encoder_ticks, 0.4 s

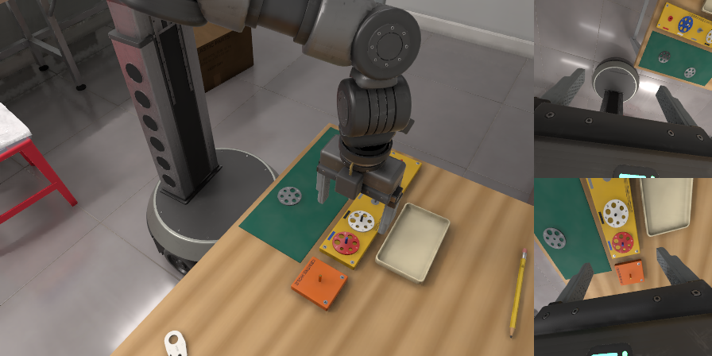R joints 99 27 -122 66 -67 19 44, 635 -330 108, 0 1 -100, 100 -7 0, 98. L joints 138 -7 -141 93 -30 45 -167, 526 34 301, 0 0 -100, 0 -100 0, 110. Torso joints 744. Camera 750 -733 628, -38 56 -74, 85 53 -4
3174,2352,660,2796,1285,2261,2552,98,3615,1967,444,3108,1711,2555,145,110,744

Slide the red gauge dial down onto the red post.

3104,2341,658,2754,1331,2236,2541,61,3615,1968,444,3108,1711,2555,145,110,744
